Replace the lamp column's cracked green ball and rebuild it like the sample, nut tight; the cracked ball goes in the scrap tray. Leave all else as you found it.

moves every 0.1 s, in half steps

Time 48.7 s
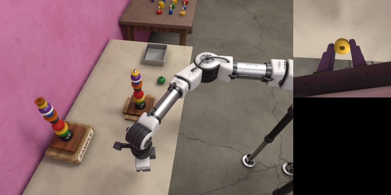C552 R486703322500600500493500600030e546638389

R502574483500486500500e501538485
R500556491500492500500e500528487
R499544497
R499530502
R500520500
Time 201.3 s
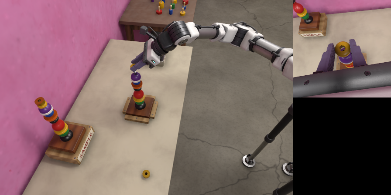C552 R476646405424565504505500600031e592643445

R500508500
R500514500
R500518500
R500518500
R500524500
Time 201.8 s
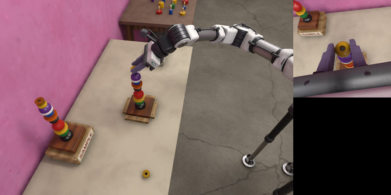C552 R476649405424565504505500600031e593645445

R500528500
R500526500
R501518498
R501510498
hold
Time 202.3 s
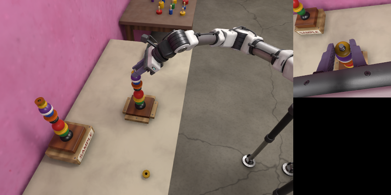C552 R476655404424565504505500600031e594648444

hold
hold
R500502500500500500513
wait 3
R497500501
hold
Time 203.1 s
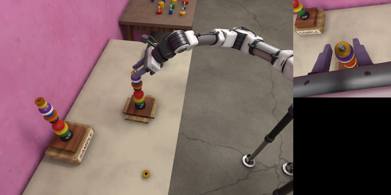C552 R476655405424565504505500600044e594648444

R500498500500500500504
hold
hold
hold
R519494498
R538486496e523492511
